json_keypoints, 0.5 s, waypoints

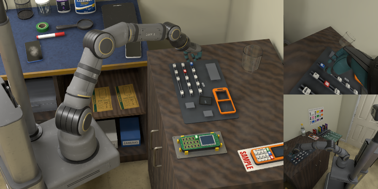R 636 107 47, 5 15 -99, 91 -40 -1, 7, tips 13 25 104, 13 53 105, 6 36 62. Base. Camera -300 -1044 1305, 37 61 -70, 85 -53 -1
{"arm": {"points": [630.2, 89.3, 165.5, 624.1, 112.6, 47.2, 648.8, 101.7, 46.8], "thumb": [12.7, 25.3, 104.2], "index": [13.2, 53.3, 105.3], "middle": [5.5, 36.4, 62.4]}, "base": [0.0, 0.0, 0.000]}

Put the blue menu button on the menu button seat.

{"arm": {"points": [632.7, 94.1, 139.4, 628.8, 118.3, 21.1, 653.4, 107.2, 21.1], "thumb": [12.7, 25.1, 104.2], "index": [13.1, 53.1, 105.3], "middle": [5.5, 36.3, 62.5]}, "base": [0.2, 0.1, 0.000]}
